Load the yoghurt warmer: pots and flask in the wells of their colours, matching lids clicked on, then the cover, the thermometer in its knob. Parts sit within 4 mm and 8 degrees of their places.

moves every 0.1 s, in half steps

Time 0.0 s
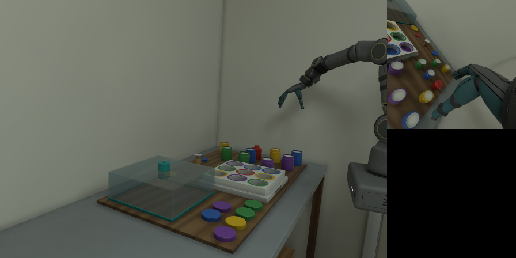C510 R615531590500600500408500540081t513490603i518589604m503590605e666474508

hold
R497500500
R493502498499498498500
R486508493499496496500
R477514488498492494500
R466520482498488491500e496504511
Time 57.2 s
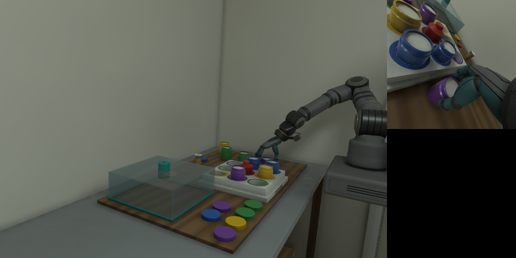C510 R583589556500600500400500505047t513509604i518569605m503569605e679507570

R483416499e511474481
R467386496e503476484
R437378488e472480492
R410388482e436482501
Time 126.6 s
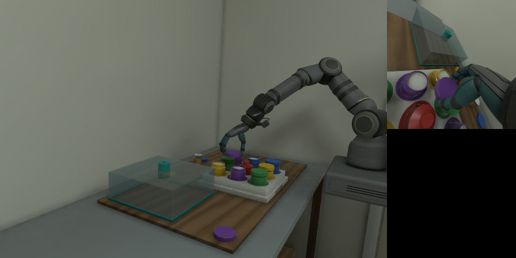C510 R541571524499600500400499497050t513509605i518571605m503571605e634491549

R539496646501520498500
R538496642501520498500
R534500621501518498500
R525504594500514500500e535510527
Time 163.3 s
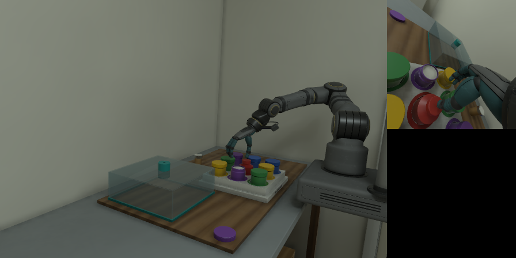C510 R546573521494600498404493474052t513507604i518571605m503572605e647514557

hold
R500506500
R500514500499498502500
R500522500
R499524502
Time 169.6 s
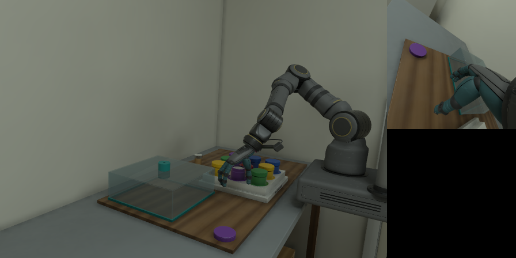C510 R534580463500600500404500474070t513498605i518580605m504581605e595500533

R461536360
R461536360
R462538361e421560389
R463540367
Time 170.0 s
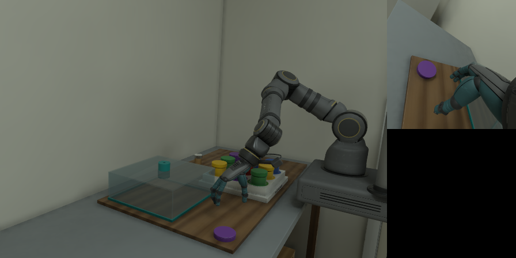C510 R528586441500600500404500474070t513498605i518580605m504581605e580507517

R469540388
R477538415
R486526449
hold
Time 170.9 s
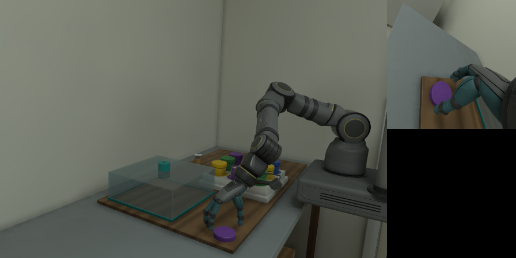C510 R523593425500600500404500474070t513498605i518580605m504581605e573516503

R500520503
R500532503
R500534503t500502500i500497500m500498500
R502526501t500505500i500495500m500495500
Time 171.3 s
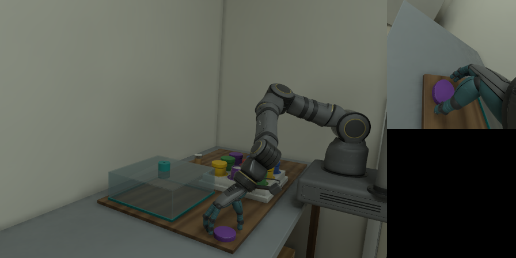C510 R523597425500600500404500474070t513498605i518580605m504581605e573518502

R500516503
Rt500504500i500495500m500495500
Rt500504500i500495500m500495500
R500500500t500504500i500495500m500495500
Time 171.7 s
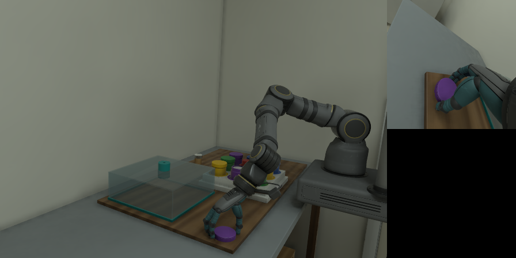C510 R523599425500600500404500474058t513504605i518573605m504574605e572519502

Rt500504500i500495500m500495500
Rt500499500i499500500m500495500
R502498504i500501500m500495500
R506490518t500514499i500492499m500496499
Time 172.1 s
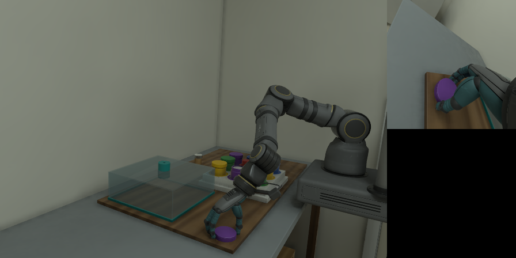C510 R523599425500600500404500474055t513503605i518572605m504569606e572519501

R510478537t502530495i500482497m500493498e509482536
R518464569t503541490i499475495m500489497e521466565
R524456599498502499500m500488497
R529452621t503539489i499473494m500484496
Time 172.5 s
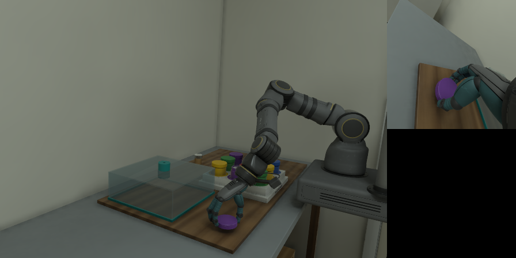C510 R525595433500600500404500474050t513508604i518570605m503570605e575514509

R533452632500504500500
R535452636e577438604
R536454637
R536454637501502498500
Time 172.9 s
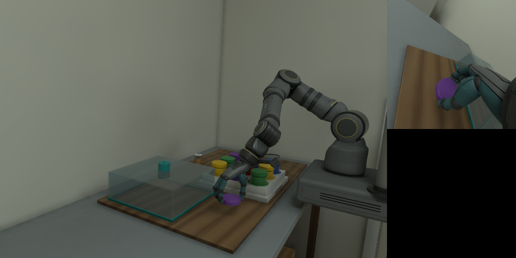C510 R530587453499600499403499475049t513508605i519569605m503570605e586505525

R536454637
R536454637501504498500e620452575
R535456639e628460568
R535456639e632470561
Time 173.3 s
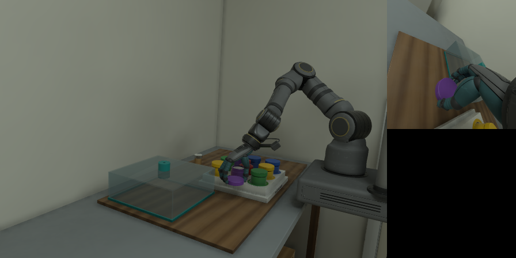C510 R536580476500600500403499477049t513508605i519569605m503570605e603497537

R535456639500504500500e635480553
R536458637e635494551
R534460633e629510545
R529470615
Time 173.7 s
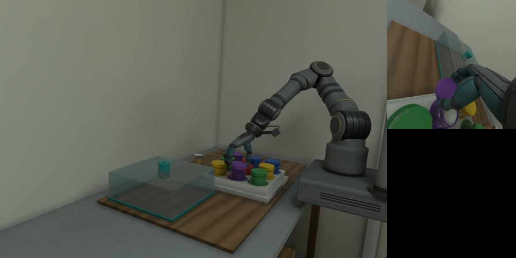C510 R542573497499600500402499478049t513508605i519569605m503570605e624495546

R522480589
R513494556
R507502529
R503506513
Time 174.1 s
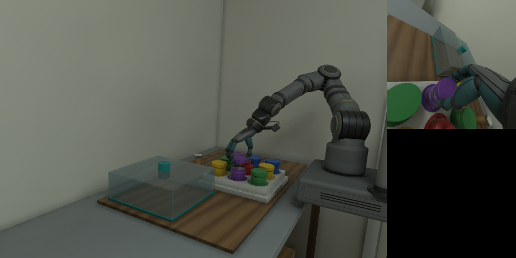C510 R544572505499600500402499478049t513508605i519569605m503570605e634498549

R500506506
hold
hold
hold
hold
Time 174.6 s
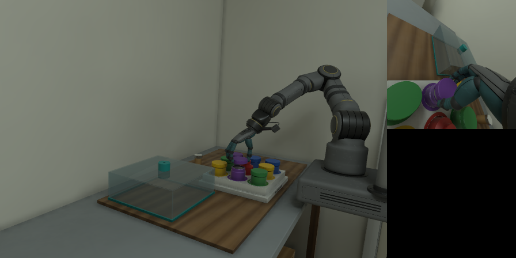C510 R544573506500600500402499478049t513508605i519569605m503570605e634498549

R497512500t503544485i498470492m502482496
R496524499t503545484i498469491
R496532499
R497534500
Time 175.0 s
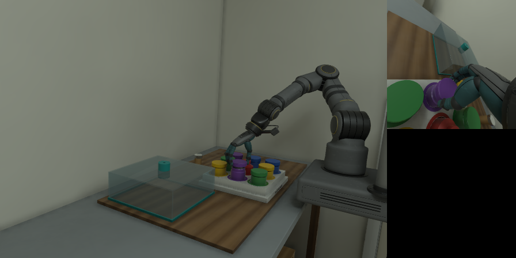C510 R544576506500600500402500478049t512508605i518569605m504570605e632498549

R500532500
R500532500
R500528500
R499526502
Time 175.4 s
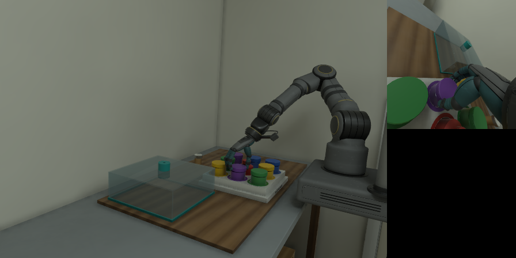C510 R544580506499600500402499478049t512508604i518569605m504570605e630498549

R500526503
R500528503500502497500
hold
R500520503
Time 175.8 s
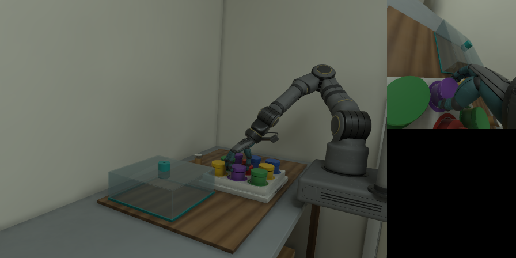C510 R544581505499600500402499478049t511508604i518568604m504569605e629498549

R500506506
R500494506
R500482506
R500476503
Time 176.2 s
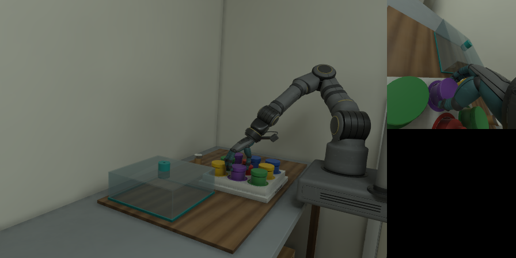C510 R544581505500600500402500479049t511508604i518568605m504570605e629498548

R500476503
hold
hold
hold
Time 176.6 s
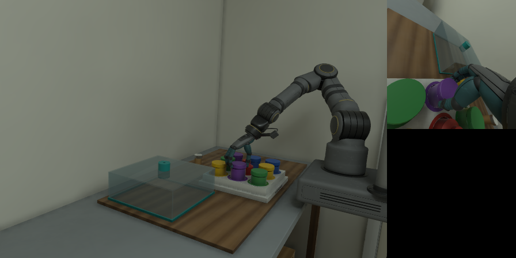C510 R544578506500600500402500479049t511508604i518568605m504570605e631497548

hold
R500508500
R498518499t504536491i499477496m500486497
R498522499t501513499i500492499m500495499
R497516500t500499500i500501500m500501500
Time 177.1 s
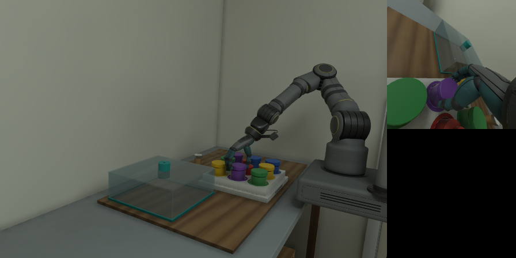C510 R543580506500600500402500479050t511507604i518568605m504570605e629497548

R497508500t500499500
R499500502t500499500i500502500m500502500
R497480500t500499500i500502500m500503500
R493454499t500496499i500505500m500505500
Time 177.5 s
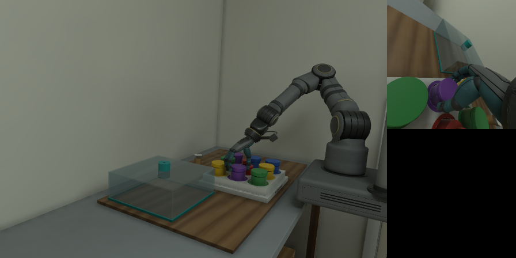C510 R543580505500600500402500479055t511504604i518571605m504572605e629497548

R477420494t501499500i499504500m500503500
R456398487t501502500i499501500m500499500e495498496
R424400475500502500500t501504501e455500491
R396416465i500498500e416502485
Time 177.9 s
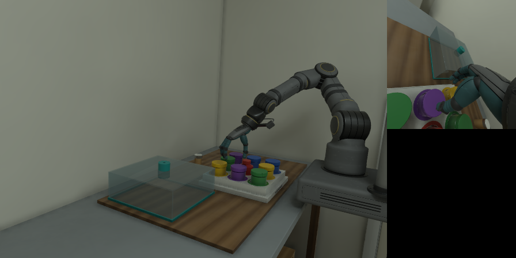C510 R539569505500600500402500479058t512503604i518574605m504574605e629496547

R373446459e385506472
R361470454500502500500t500502500e369514463
R354492453499504502500e363528455
R352504452e363540448
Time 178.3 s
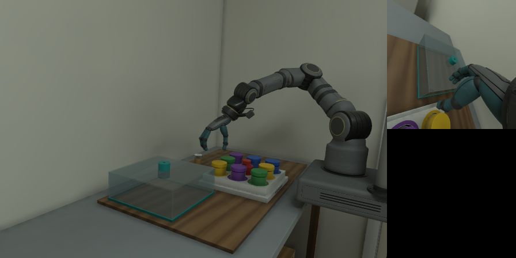C510 R518561498501600499402501480054t512506605i518572605m504573605e610498543

R351512454500504503500e368552439
R351516454e372562429
R352518452502504501500e378572416
R357520453502504501500e387580405
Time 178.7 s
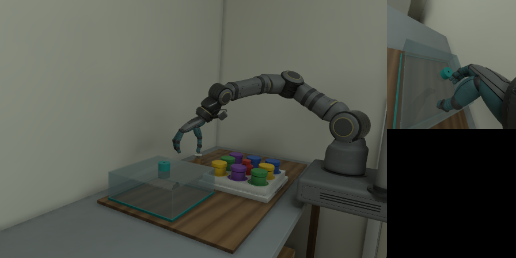C510 R495562490501600499402501482053t512507605i518572605m504573605e590507533

R377522460e406574403
R402522470
R439516483
R467510493502502504500
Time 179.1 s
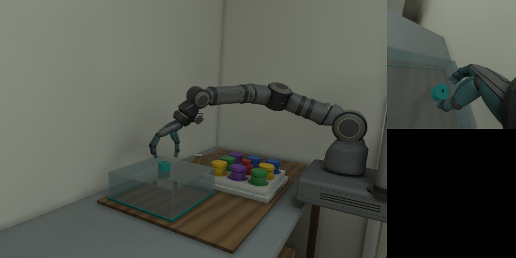C510 R478565485501600499401501483053t512507605i518572605m504573605e577517519

hold
hold
hold
R502498501500500500500
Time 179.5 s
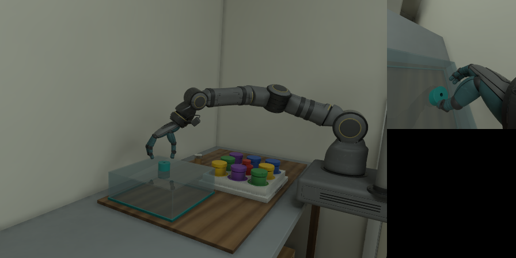C510 R476566484500600500401500484053t512507605i518572605m504573605e576518518

hold
hold
R507498504
R513502506
R513510506
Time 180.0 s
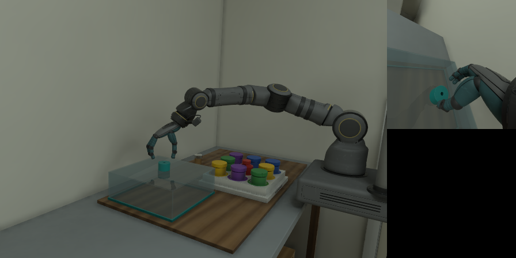C510 R477566485500600500401500484053t512507605i518572605m504573605e576518519

R510522503
R506536502
R503546500t500502500i500496501m500497500
R502538501t500504500i500494501m500495500
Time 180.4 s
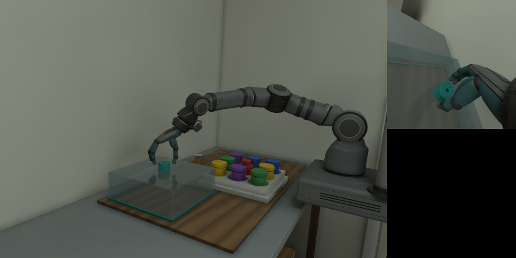C510 R478571485500600500401500484051t512508605i518570605m504571605e577518520

R502528501t500504500m500495500
Rt500504500i500495500m500495500
Rt500504500i500494500m500495500
Rt500504500i500494500m500495500
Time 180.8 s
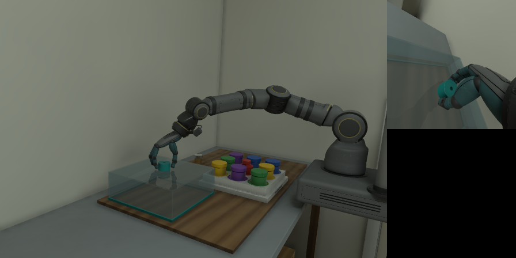C510 R478574485500600500401500484040t513512605i518564606m504565605e577519520

Rt500504500i500494500m500495500
Rt500504500i500499500m500495500
Rt500499500m500495500
Rt500505499i500493498m500499499
R502496501t501516497i500486497m500496498
R502484501t502521495i500485496m500495498
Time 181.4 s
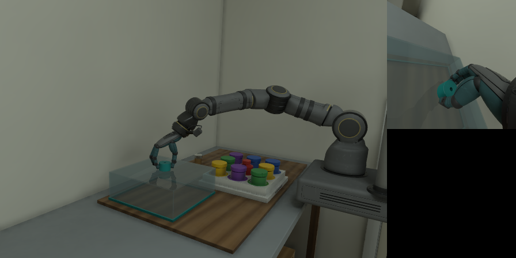C510 R478574485500600500401500484034t513514604i518560605m504561605e577519520

R502464501
R500430503t502522495i499484496m500494498
R505398504t502524494i499482495m500493498e511468496
R519372511t503527493i498481495m500492498e519458508
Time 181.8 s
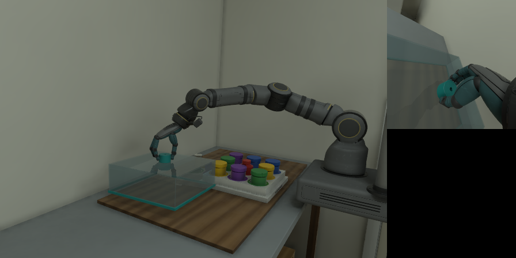C510 R478565485500600500401500484033t512515604i519560605m503560605e577517520

R539368522t503527492i498480494e535444524
R569380537e559432552
R597402550t503527492
R619432560
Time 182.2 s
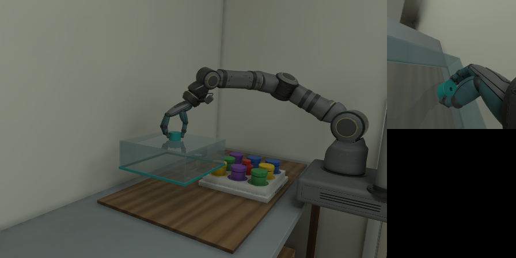C510 R488547490500600500401499484032t513515605i517560606m503560605e584507526

R634456568
R641474571e632446582
R644484571
R646488572
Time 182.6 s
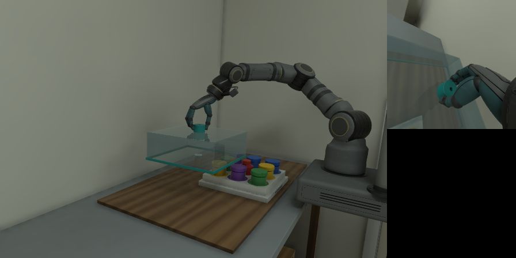C510 R509543500499600500401499484032t513515605i517560606m503560605e604498539

R646488572e646484557
R646488572e648500551
R643488573e649516546
R643488573e650530539
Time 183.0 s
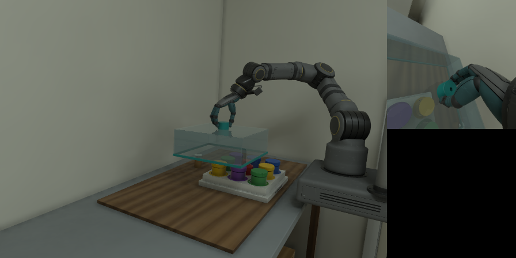C510 R531542511499600500401499484032t513515605i517560606m503560605e626496547

R638494572e648544532
R626512564
R608536554
R577564539
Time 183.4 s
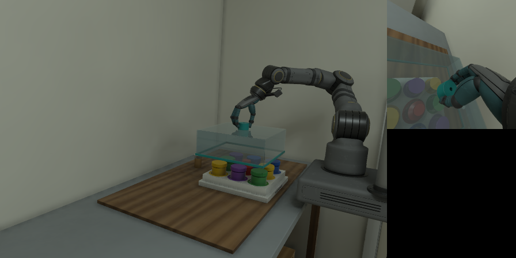C510 R550545521500600500401500484032t512515605i517560606m503560605e648503551

R550586524
R527584512
R512570505
R503546503
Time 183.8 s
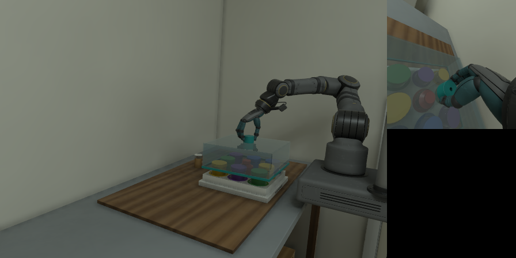C510 R554557523500600500401500484032t513515605i517560606m503560605e655507551

R502528501
R500516500
hold
hold
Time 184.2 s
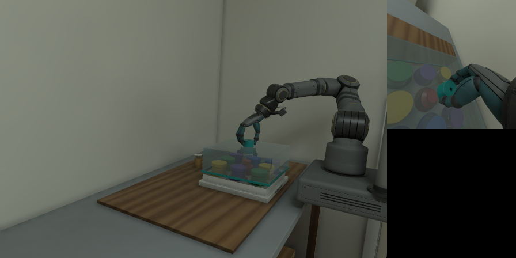C510 R554560523500600500401500484032t512515605i517560606m503560605e655507551

hold
hold
R496498502t501527492i500480494
R494500500503500500500
R494502500
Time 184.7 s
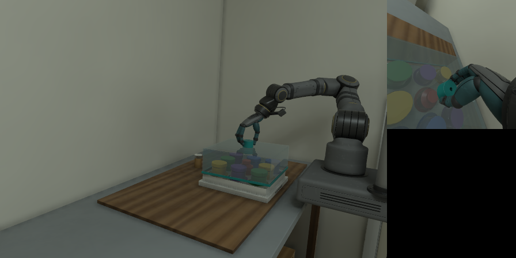C510 R554561523500600500401500484032t511516604i518560606m503560605e655507551

R496504499
R497510500
R498516499502500501500
R500524500t505527492e497504503
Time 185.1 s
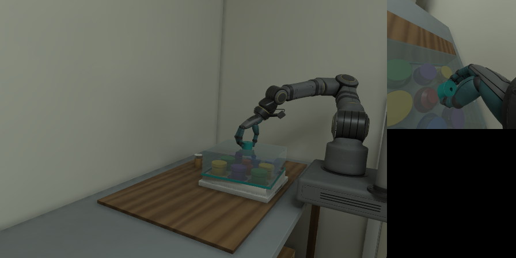C510 R553563523500600501401500484032t510516604i518560606m503560605e654506551

R500528500
R502532501
R502536501
R502534501
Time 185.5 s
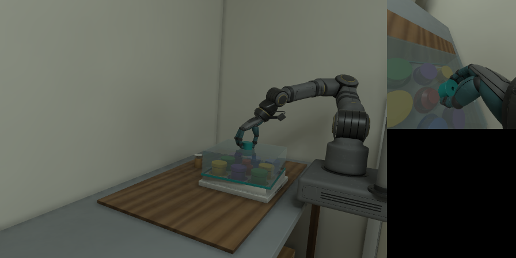C510 R553564523498600502401498484032t510515604i518560605m503560605e653506552

R502536501t503521495i499486496m500494498
R502538501t501507499i500495499m500498499
R496502502500500500500t500500501i500501500m500501500
Rt500500501
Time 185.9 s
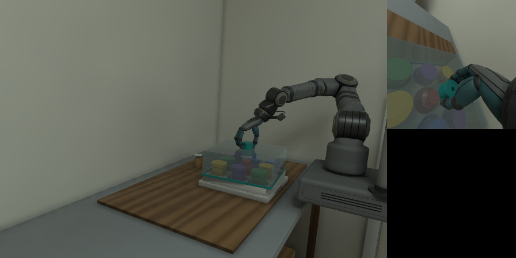C510 R553564522499600502401499484033t510514604i518559605m503560604e653506552

hold
hold
Rt501503500i500499500
Rt501497499i500505500m500505500
R500502503t503496499i500509500m500507500
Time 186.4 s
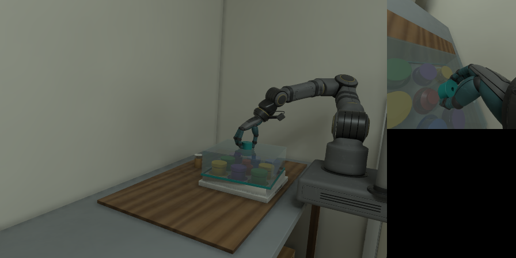C510 R553564523498600502401499484037t510512604i518561605m503561605e653506551

R502500501
R503498503497500497500t504498500
R506494502495500496500t502504501i499497500m500497501
Rt500507501
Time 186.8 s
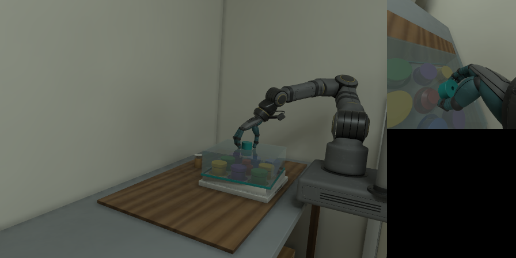C510 R553564523499600501401499484047t513509604i518569605m503567605e654507552

R503492503i500495500m500496500
Rt499505500i500495500m500495500
Rt500504500i500495500m500495500
Rt500501500i500499500m501500500
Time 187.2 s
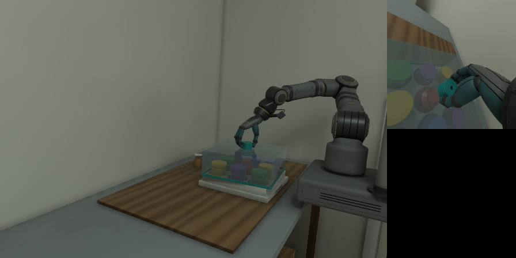C510 R554563523500600500401500484035t513515605i518563606m503562606e654507552

Rt501511498i500494499m501498499
Rt502521494i500488497m501494497
Rt502527492i499483496m500491497
R498494499
R500490500500502500500t502526491i499482495m500490497
R500488500500508500500
